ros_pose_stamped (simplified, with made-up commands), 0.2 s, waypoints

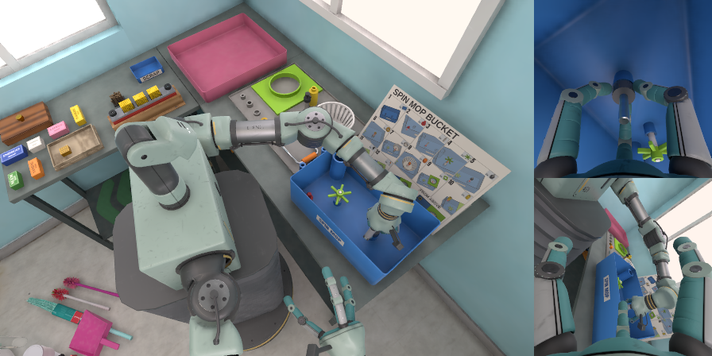R 263 -252 291, -1 100 -7, 93 4 38, 142, tips 0 -82 147, 71 41 147, -71 41 147. L 532 -116 57, 0 1 -100, -92 -40 0, 32, tips 0 25 147, 18 -16 146, -22 -7 146. Base. Camera 161 -353 984, 10 50 -86, 95 -31 -8
right_pose: {position: {x: 0.2632, y: -0.2517, z: 0.2906}, orientation: {x: -0.404, y: -0.609, z: -0.564, w: 0.384}}
right_gripper: {position: 0.1421}
right_thumb: {thumb_x: 0.0000, thumb_y: -0.0818, thumb_z: 0.1467}
right_index: {index_x: 0.0707, index_y: 0.0408, index_z: 0.1467}
right_middle: {middle_x: -0.0707, middle_y: 0.0408, middle_z: 0.1467}
left_pose: {position: {x: 0.5316, y: -0.1156, z: 0.0566}, orientation: {x: -0.836, y: 0.548, z: 0.002, w: 0.003}}
left_gripper: {position: 0.0322}
left_thumb: {thumb_x: 0.0000, thumb_y: 0.0246, thumb_z: 0.1466}
left_index: {index_x: 0.0182, index_y: -0.0162, index_z: 0.1459}
left_middle: {middle_x: -0.0222, middle_y: -0.0070, middle_z: 0.1464}
base: {forward: 0.0000, left: 0.0000, turn_left: 0.000}

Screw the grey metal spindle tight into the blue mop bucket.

right_pose: {position: {x: 0.2631, y: -0.2515, z: 0.2908}, orientation: {x: -0.404, y: -0.610, z: -0.564, w: 0.384}}
left_pose: {position: {x: 0.5315, y: -0.1158, z: 0.0852}, orientation: {x: -0.836, y: 0.549, z: 0.003, w: 0.003}}
left_gripper: {position: 0.0431}
left_thumb: {thumb_x: 0.0000, thumb_y: 0.0300, thumb_z: 0.1466}
left_index: {index_x: 0.0243, index_y: -0.0163, index_z: 0.1469}
left_middle: {middle_x: -0.0268, middle_y: -0.0136, middle_z: 0.1464}
base: {forward: 0.0000, left: -0.0001, turn_left: 0.000}
